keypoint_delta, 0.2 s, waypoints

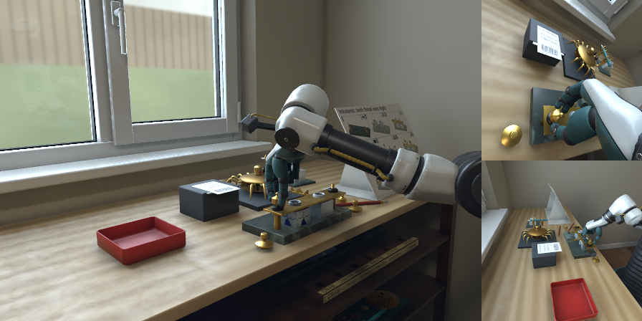R 77 226 799, -1 100 0, -23 0 97, 25, tips 15 26 124, 24 67 125, 6 66 125, -10 40 66, -21 39 59. Base. Camera 317, 0 18 98, 100 2 0

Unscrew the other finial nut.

R497500500482500504523501495t500499500i500496500m500496501r500500500l500500500 B500500500
